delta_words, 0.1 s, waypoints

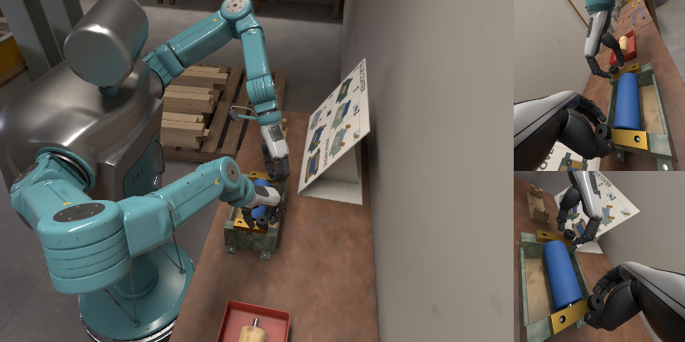R 25 656 527, -1 100 0, 92 1 38, 34, tips 15 22 125, 23 71 126, 6 71 125. L 58 654 698, -1 100 0, -49 -1 87, 34, tips 15 -22 125, 24 -72 126, 7 -71 126. Base. Camera 767, 1 68 73, 100 -2 0

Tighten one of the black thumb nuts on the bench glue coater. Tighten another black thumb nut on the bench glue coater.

R right 1 up 1 ccw 25 open 1t500500500i500500500m500499500 L right 2 up 1 near 1 ccw 25 open 1t500500500i500499500m500500500 B500500500
